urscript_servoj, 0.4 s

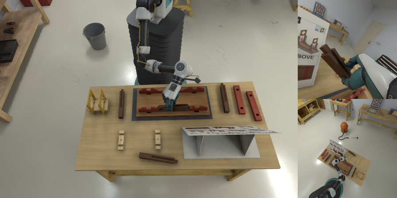R joints 16 41 95 -17 -101 85, 415 -603 169, 10 -35 -93, -10 -94 34, 22, tips 15 27 124, 24 64 126, 7 64 125, -10 41 58, -20 38 54. Torso joints 343. Base. Camera 634 -1102 1156, -31 42 -85, 86 51 -6
servoj([0.2777, 0.7159, 1.6625, -0.2983, -1.7670, 1.4818])
rq_move(196)
set_thumb([0.015, 0.027, 0.124])
set_index([0.024, 0.064, 0.126])
set_middle([0.007, 0.064, 0.125])
set_ring([-0.010, 0.041, 0.058])
set_little([-0.020, 0.038, 0.054])
set_torso([0.343])
set_base([0.000, 0.000, 0.0000])

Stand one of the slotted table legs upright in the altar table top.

servoj([0.4179, 0.5343, 1.6260, -0.5664, -1.8063, 1.6623])
rq_move(235)
set_thumb([0.019, 0.055, 0.114])
set_index([0.022, 0.049, 0.120])
set_middle([0.006, 0.050, 0.120])
set_ring([-0.010, 0.041, 0.057])
set_base([0.000, 0.000, -0.0002])
